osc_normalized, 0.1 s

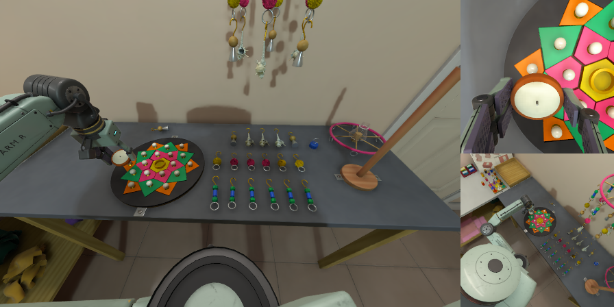R 675 259 87, 22 3 -97, -10 -99 -6, 59. Base. Head -13 45. Camera 235 -19 462, 69 -16 -70, -23 -97 0

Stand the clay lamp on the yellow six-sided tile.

[0.002, -0.140, -0.001, 0.003, 0.111, -0.042, 0.17, 0.000, 0.000, 0.000, 0.000, 0.000]
